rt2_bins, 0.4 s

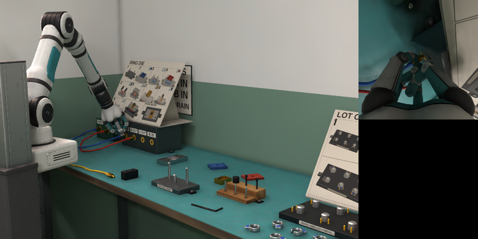R 641 134 61, 42 -14 -90, -5 -99 13, 3, tips 0 -12 145, -22 7 85, -3 -1 131, -8 9 144, 14 6 110. Base. Camera -1005 -1433 531, 79 59 -18, 60 -80 -1

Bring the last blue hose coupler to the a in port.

0 128 128 128 128 128 128 228 128 114 131 128 128 128 128 128 128 118 143 135 128 128 128 128 128 128
